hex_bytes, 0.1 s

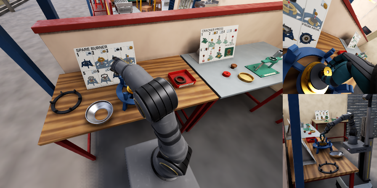R -47 493 510, -2 100 -1, 65 1 76, 22, tips 12 21 104, 18 56 105, 3 55 105. Base. Camera 1456, 0 77 64, 100 0 0

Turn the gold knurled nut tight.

7FF8037FC7F47FEA8EE80800800800800800800800800800800800800
